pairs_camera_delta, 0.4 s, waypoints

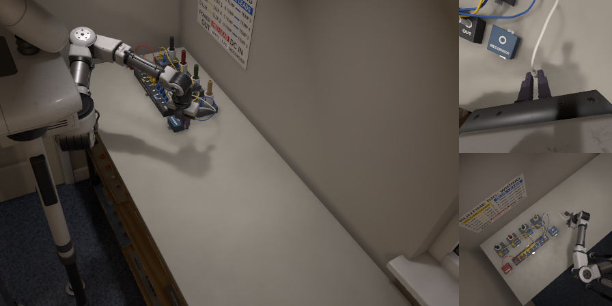R -171 -117 1658, -1 54 84, 92 33 -21, 10. Base. Camera 2047, 10 -72 -69

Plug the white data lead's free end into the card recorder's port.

position x=-55 y=-40 z=+42 rotation rx=+14.5 ry=+19.6 rz=+5.8 grip=-10
